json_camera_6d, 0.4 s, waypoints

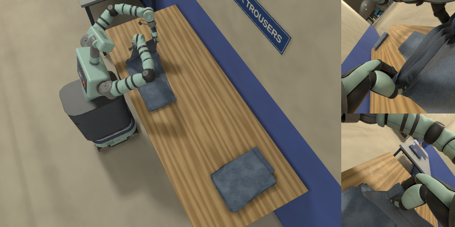R -262 -489 1936, 3 45 89, -45 -79 41, 2, tips 13 34 103, 17 49 105, 3 48 105. L -120 -553 1964, 3 45 89, -44 -79 41, 4, tips 14 -32 103, 18 -50 105, 4 -49 105. Base. Camera 1710, -3 -44 -90
{"right": {"position": [-0.262, -0.489, 1.936], "rotation": [-0.894, 0.411, -0.178, -0.447, -0.794, 0.413], "gripper": 0.002, "thumb": [0.013, 0.034, 0.103], "index": [0.017, 0.049, 0.105], "middle": [0.003, 0.048, 0.105]}, "left": {"position": [-0.120, -0.553, 1.964], "rotation": [-0.895, 0.408, -0.179, -0.445, -0.794, 0.414], "gripper": 0.004, "thumb": [0.014, -0.032, 0.103], "index": [0.018, -0.050, 0.105], "middle": [0.004, -0.049, 0.105]}, "base": [0.000, 0.000, 0.000]}

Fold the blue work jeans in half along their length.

{"right": {"position": [-0.261, -0.488, 1.935], "rotation": [-0.894, 0.411, -0.178, -0.447, -0.794, 0.412], "gripper": 0.000, "thumb": [0.015, 0.046, 0.099], "index": [0.017, 0.039, 0.101], "middle": [0.004, 0.044, 0.103]}, "left": {"position": [-0.120, -0.552, 1.963], "rotation": [-0.895, 0.408, -0.179, -0.445, -0.795, 0.412], "gripper": 0.000, "thumb": [0.014, -0.044, 0.098], "index": [0.017, -0.041, 0.102], "middle": [0.004, -0.045, 0.103]}, "base": [0.000, -0.120, 0.000]}
